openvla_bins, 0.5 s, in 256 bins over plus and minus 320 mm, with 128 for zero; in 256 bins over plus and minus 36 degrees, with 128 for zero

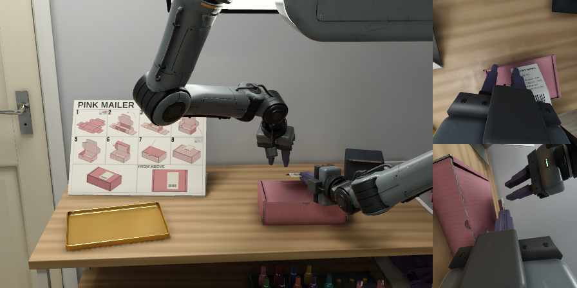R 241 86 1384, -37 -17 91, -1 -98 -18, 0. L 178 46 1472, 18 67 72, 93 11 -34, 32. Base. Camera 655, 0 -95 -32

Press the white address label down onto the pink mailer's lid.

128 136 130 124 128 128 0 136 132 129 128 128 128 88 128 128 128
